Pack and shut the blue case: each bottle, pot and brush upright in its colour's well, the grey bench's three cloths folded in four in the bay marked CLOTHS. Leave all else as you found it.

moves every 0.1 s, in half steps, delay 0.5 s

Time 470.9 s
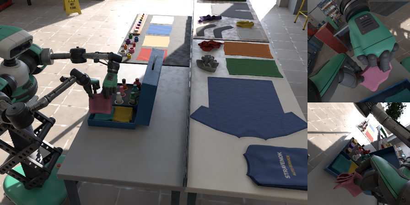C535 R414731598518598501513497599004t513532624i524550625m505552625r490543556l478541551e350701512 L433730594489599498513503599004t515469625i520449626m503451624r490457556l478458551e382704669

hold
hold
hold
hold
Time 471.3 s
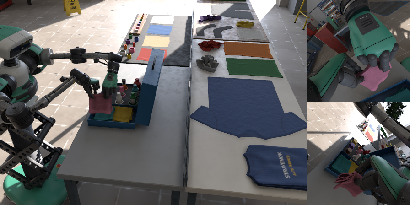C535 R414731598518598500513497599004t513532624i524550625m505552625r490543556l478541551e350701512 L433730594489599498513503599004t515469625i520449626m503451624r490457556l478458551e382704668

hold
hold
hold
hold
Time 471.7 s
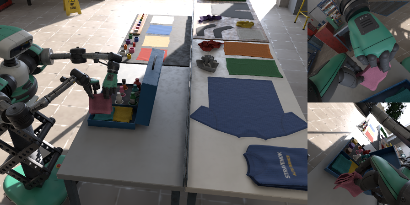C535 R414731598518598501513497599004t513532624i524550625m505552625r490543556l478541551e350701512 L433730594489599498513503599004t515469625i520449626m503451624r490457556l478458551e382704669

hold
hold
hold
hold
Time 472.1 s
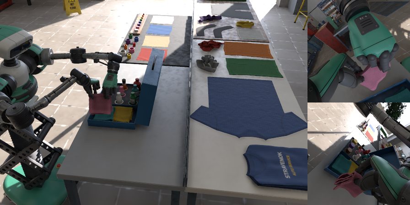C535 R414731598518598501513497599004t513532624i524550625m505552625r490543556l478541551e350701513 L433730594489599498513503599004t515469625i520449626m503451624r490457556l478458551e382704669

hold
hold
hold
hold
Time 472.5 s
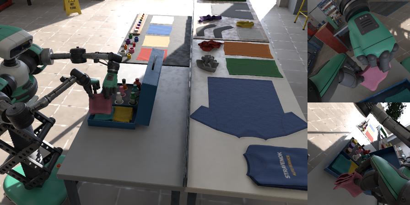C535 R414731598518598501513497599004t513532624i524550625m505552625r490543556l478541551e350701513 L433730594489599498513503599004t515469625i520449626m503451624r490457556l478458551e382704669

hold
hold
hold
R501508497 L501508497
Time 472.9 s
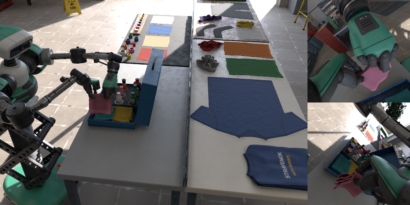C535 R414731598518598501513497599004t513532624i524550625m505552625r490543556l478541551e350701513 L433730594489599498513503599004t515469625i520449626m503451624r490457556l478458551e382704669

R502520495 L505520496
R506534490 L507534492
R510544489 L510544489
R510548489 L512548488
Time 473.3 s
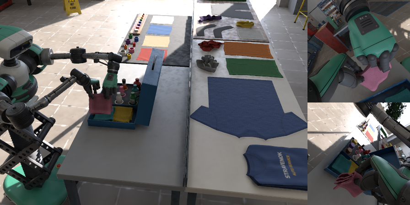C535 R414731598518598501513497599004t513532624i524550625m505552625r490543556l478541551e350701513 L433730594489599498513503599004t515469625i520449626m503451624r490457556l478458551e382704669

R510550489 L512550488
R510550489 L510552489
R510552489e499516498 L511550490
R511552490 L510550493
